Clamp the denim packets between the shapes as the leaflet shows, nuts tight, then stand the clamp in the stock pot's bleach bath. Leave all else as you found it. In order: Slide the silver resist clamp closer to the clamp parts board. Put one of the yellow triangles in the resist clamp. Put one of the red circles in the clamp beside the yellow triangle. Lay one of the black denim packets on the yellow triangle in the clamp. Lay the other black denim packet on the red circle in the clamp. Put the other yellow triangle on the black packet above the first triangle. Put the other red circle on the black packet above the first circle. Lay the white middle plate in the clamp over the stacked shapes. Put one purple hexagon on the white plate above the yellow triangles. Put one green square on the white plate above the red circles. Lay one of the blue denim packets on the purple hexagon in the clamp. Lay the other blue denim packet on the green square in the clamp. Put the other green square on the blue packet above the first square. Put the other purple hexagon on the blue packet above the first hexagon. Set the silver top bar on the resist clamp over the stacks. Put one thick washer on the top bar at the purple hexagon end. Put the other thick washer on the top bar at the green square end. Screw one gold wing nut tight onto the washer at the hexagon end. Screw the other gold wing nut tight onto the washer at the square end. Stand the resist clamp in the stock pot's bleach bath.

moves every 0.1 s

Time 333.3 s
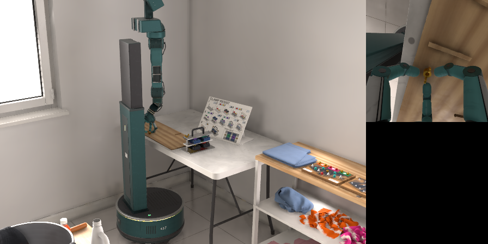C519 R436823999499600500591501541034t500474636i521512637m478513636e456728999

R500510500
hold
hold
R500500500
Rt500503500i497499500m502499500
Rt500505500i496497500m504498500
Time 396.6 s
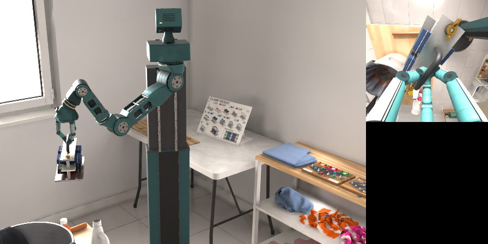C519 R378693736501600500599499517000t500492653i505503652m494503651e430685768

B568499481
B570499481
B572499481
R502489503 B573499480
B573498479
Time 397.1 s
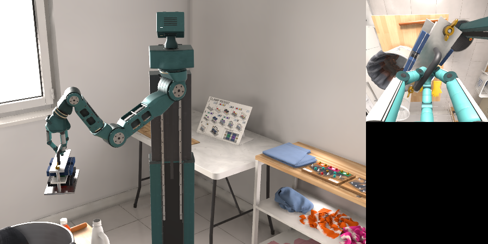C519 R376693704501600500600499510000t500492653i505503652m494503651e430685734

B573498479
B573498481
B572499482
B571499482
B568499482
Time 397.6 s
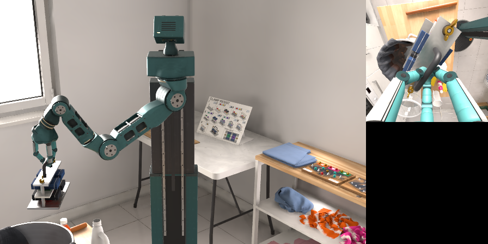C519 R371693674501600500600499502000t500492653i505503652m494503651e427685700

R504488503 B566499481
B562499482
B559499484
B555499485
B550499487
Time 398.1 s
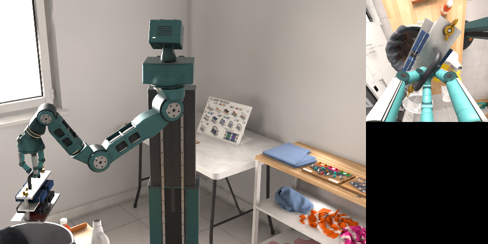C519 R365693650501600500600499496000t500492653i505503652m494503651e423685671

B545499488
B540499490
B535499491
B529499493
B522500496
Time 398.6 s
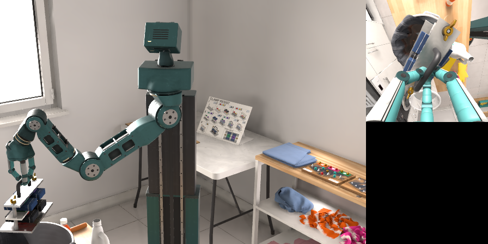C519 R361693635501600500600499492000t500492653i505503652m494503651e419685653

B516500498
B510500497
hold
hold
hold
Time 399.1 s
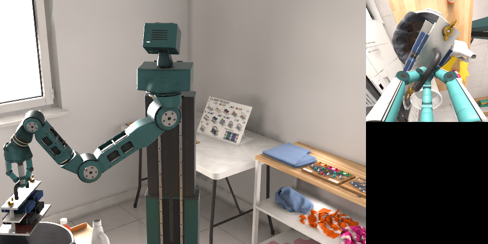C519 R361693632501600500600499492000t500492654i505503652m494503651e418685648

R504488503
hold
hold
hold
hold
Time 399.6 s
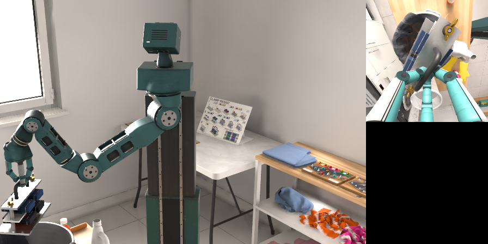C519 R361693633501600500600499491000t500492654i505503652m494503651e418685649

hold
hold
R504489502
hold
hold
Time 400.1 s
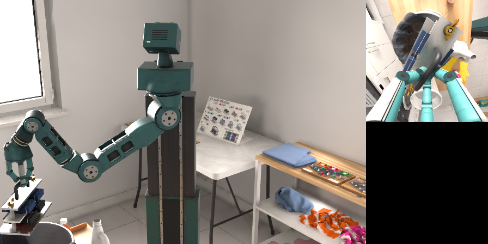C519 R361693633501600500600499491000t500492654i505503652m494503651e418685649

hold
R504489501
hold
R504489502
R504493504
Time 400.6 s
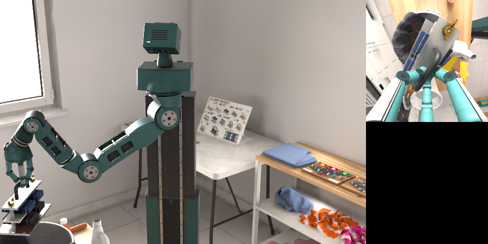C519 R361693632501600500600499491000t500492654i505503652m494503651e418685648

R504501506
R504511507
R505519508
R505527508
R505534508
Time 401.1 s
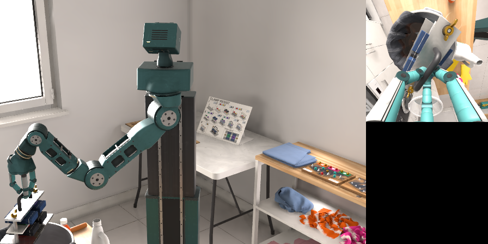C519 R361708636501600500600499491000t500492654i505503652m494503651e423694652

R504538506500500502500
R504539504
R503539502
R503539501
R503538501
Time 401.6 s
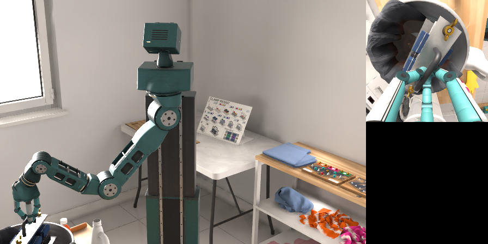C519 R362735637501600500600499491000t500492654i505503652m494503651e434707657

R502535501
R502530501
R503523502
R503519502
R502518502
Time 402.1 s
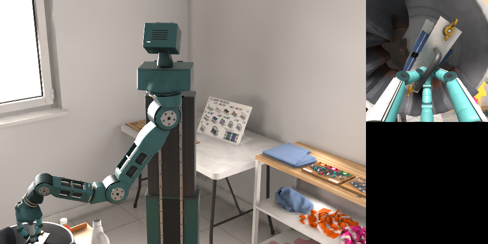C519 R362755637500600500600500491000t500492654i505503652m494503651e440712659

R502519501
R502521501
R502522500
R502523500
R502522501
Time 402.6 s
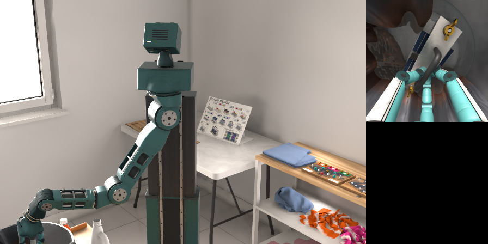C519 R362771637500600500600500491000t500492653i505503652m494503651e441714660

R502521501
R502517501
R502511501
R502506501
R502505500
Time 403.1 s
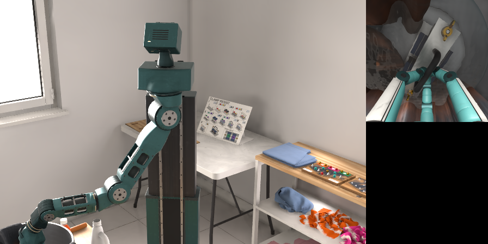C519 R362780637499600499600501491000t500492653i505503652m495503651e441713660

R502506500
R502506501
R504506503
hold
hold
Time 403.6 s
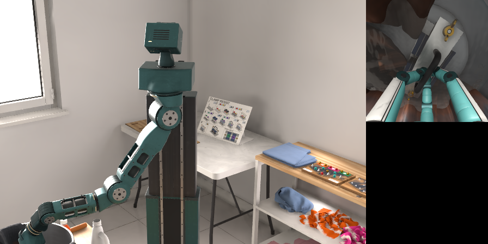C519 R361782636498600499600502492000t500493653i505503652m495503651e441713659

hold
hold
R501495500500500500500
hold
hold
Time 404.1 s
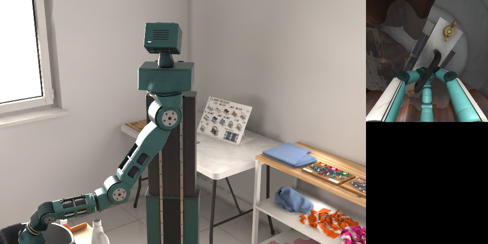C519 R361782636498600499600502492000t500493653i505503652m495503651e441713659

hold
R501496501
R501495500
hold
R501495500
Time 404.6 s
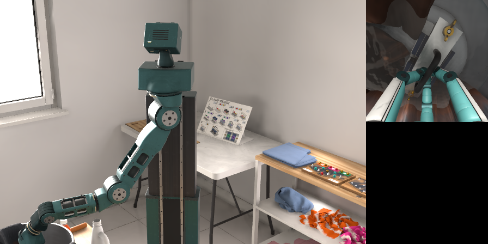C519 R361782636498600499600502492000t500493653i505503652m495503651e441713659

hold
hold
hold
hold
hold
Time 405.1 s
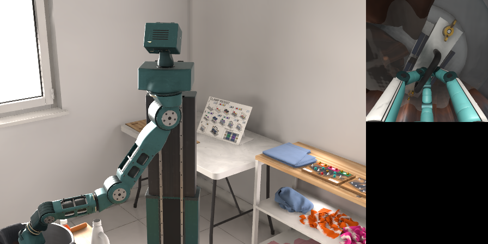C519 R361782636498600499600502492000t500493653i505503652m495503651e441713659

hold
R501499501t500520487i478487482m521488483
Rt500501495i495497493m504498494
Rt500483499i515509500m485509501
Rt500478500i521512501m480512502
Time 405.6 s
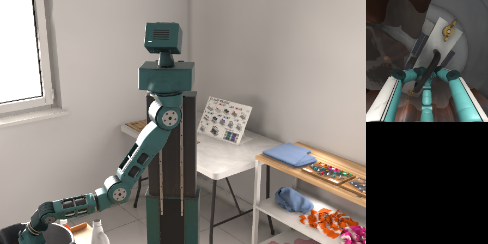C519 R361781636498600499600502492010t500485651i510506650m489506650e441713659

Rt500478501i520512503m480511503
Rt500489501
Rt500497500i505503500m495503500
Ri501501500m499501500
R502498501501500498500
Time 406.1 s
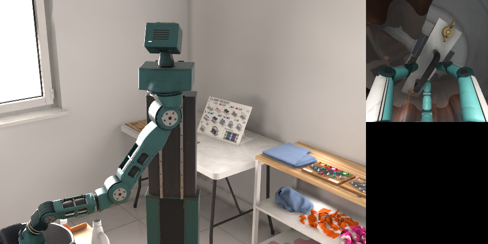C519 R362781636498600499600502492045t500469652i527515652m473515652e441713659

R503494502
R502485502
R502477502
R500467501
R500460500
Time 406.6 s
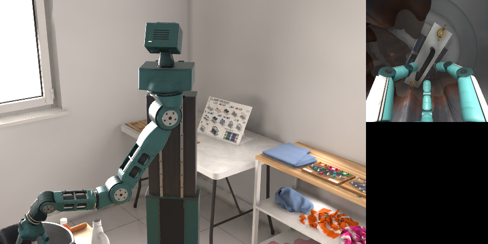C519 R362769637499600500600501492045t500469652i527515653m473515652e442714660

R500453500
R500448500
R500447500
R500447500
R500450500
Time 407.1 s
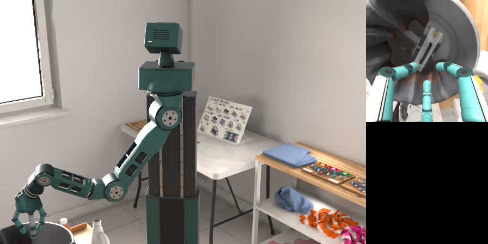C519 R362741637499600500600501492045t500469652i527515653m473515652e438711658

R499453499
R500462499
R500473500
R500485500
hold
